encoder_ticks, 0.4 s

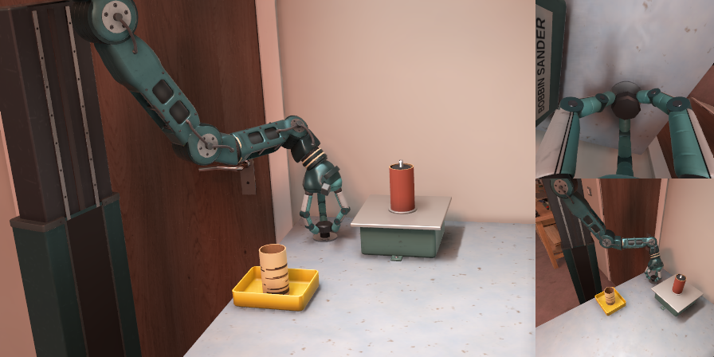R joints -69 25 66 -37 -74 -111, 310 415 914, 0 0 -100, -100 -8 -1, 38, tips 0 -25 152, 25 14 152, -25 14 152. Torso joints 835. Base. Camera 1188 -1131 1570, -53 80 -28, 84 53 -8
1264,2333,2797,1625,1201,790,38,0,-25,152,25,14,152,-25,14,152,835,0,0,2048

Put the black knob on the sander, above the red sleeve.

1272,2323,2922,1658,1144,671,23,0,-5,144,1,1,140,0,0,140,835,0,0,2048
